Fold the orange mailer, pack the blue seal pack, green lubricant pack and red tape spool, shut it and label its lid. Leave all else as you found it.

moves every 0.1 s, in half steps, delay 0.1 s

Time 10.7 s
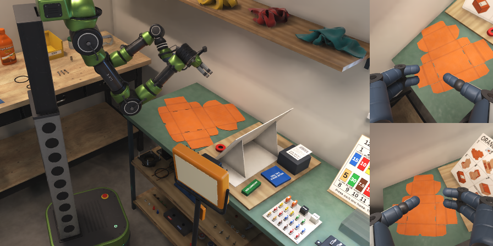C536 R539734675563571531539506408040t500471629i512528631m488528631e445748617 L502758722556582512487523403041t500529629i512472631m488472631e399750713

hold
hold
hold
hold
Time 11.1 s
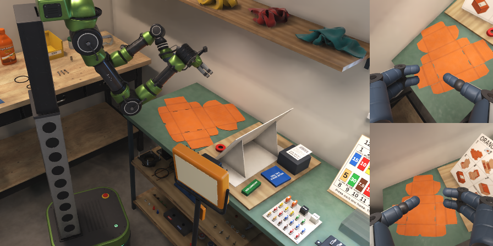C536 R539734674563571532539507408040t500471629i512528631m488528631e446748617 L502758721556582512487523404041t500529629i512472631m488472631e399750713

hold
hold
hold
hold
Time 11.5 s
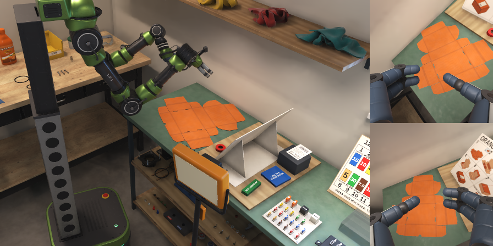C536 R539734675563571532539506408040t500471629i512528631m488528631e446748617 L502758722556582512487523404041t500529629i512472631m488472631e400750714

hold
hold
hold
hold
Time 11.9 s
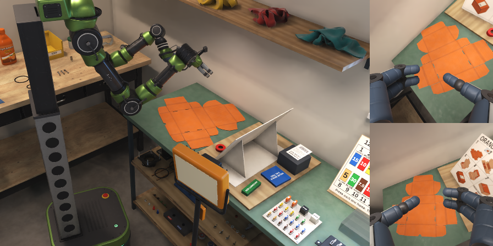C536 R539734674563571532539507408040t500471629i512528631m488528631e446748617 L502758721556582512487523404041t500529629i512472631m488472631e399750714

L498500501
R497504499e503504501 L498504501e503504501
R497514499e503514501 L497514499e503514501
R496528499e503528501 L496528499e503528501
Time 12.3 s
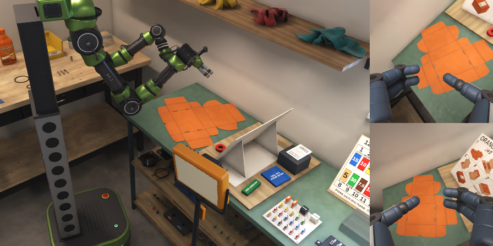C536 R539735674563571532539507408040t500471629i512528631m488528631e446748617 L502759722556582512487523404041t500529629i512472631m488472631e399750714

R496540499e503542501 L497540499e503542501
R498552501e500552500 L497552499e503550501
R498562501e497556499 L498562501e498556501
R498564501e497556499 L498564501e498556501
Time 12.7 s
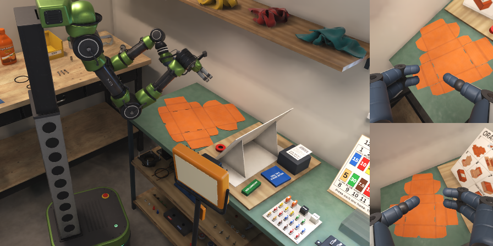C536 R539743674563571532539507408040t500471629i512528631m488528631e445756617 L502767721556582512487523404041t500529629i512472631m488472631e399758713

R497560499e497556499 L498560501e500556500
R497556499e500554500 L496556499e502554499
R497554499e502554499 L496554499e502554499
R497552499e503554501 L497552499e503554501
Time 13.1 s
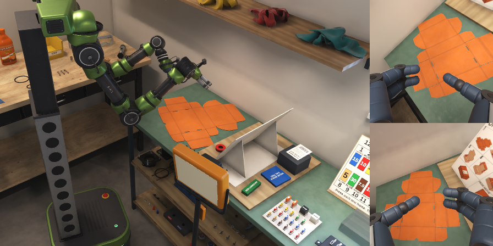C536 R539753674563571532539507408040t500471629i512528631m488528631e445765617 L502777721556582512487523404041t500529629i512472631m488472631e399767713

R498552501e503554501 L497554499e503554501
R498554501e503554501 L498556501e503554501
R498552501e503554501 L497554499e503554501
R496554499e503554501 L498554501e503554501
